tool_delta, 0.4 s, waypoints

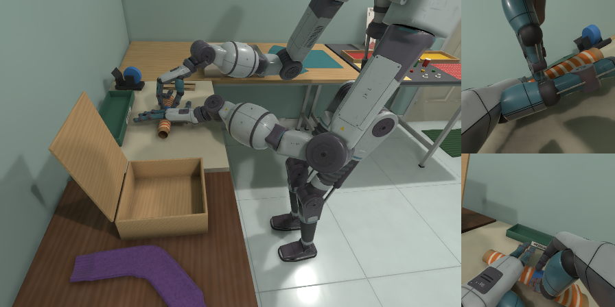R -223 550 949, -11 94 -32, -97 -17 -16, 7, tips 21 39 153, 23 79 155, 9 54 92. L -229 650 890, -47 88 2, 88 46 10, 119, tips 155 -9 50, 37 -177 119, 6 -190 125. Base. Camera 1384, 4 64 77, 100 -6 0

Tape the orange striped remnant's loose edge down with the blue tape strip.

R499496500487499496499t500500500i501499500m500500500 L500500501500500500500t500500500i501500500m500500500
